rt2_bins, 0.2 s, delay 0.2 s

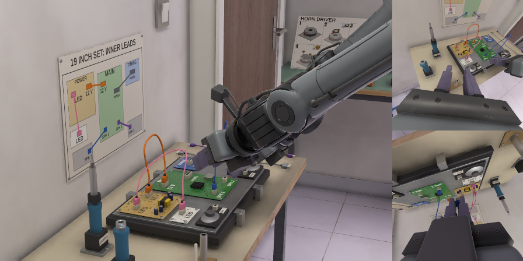R 444 98 147, 70 -4 -71, 14 99 9, 12. L 448 330 252, 63 -52 -57, -64 -77 -1, 29. Base. Camera 169 1344 645, 27 -91 -30, -96 -28 0

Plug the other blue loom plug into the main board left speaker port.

0 128 128 115 128 128 128 255 128 128 128 128 128 128 177 128 128 128
